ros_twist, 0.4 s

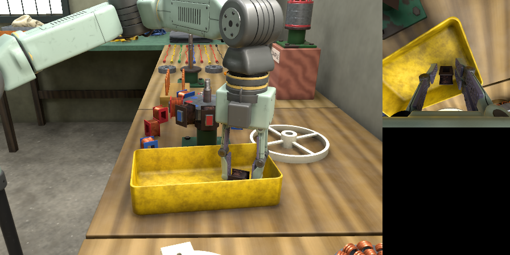R 730 -29 38, 0 0 -100, 97 -26 0, 40. Base. Camera 708 -534 328, -12 92 -38, 99 12 -1

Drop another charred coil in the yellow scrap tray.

twist: {linear: {x: 0.002, y: 0.001, z: 0.030}, angular: {x: 0.00, y: 0.00, z: 0.00}}
gripper: {position: 0.040}
cmd_vel: {linear: {x: 0.000, y: 0.000}, angular: {z: 0.000}}
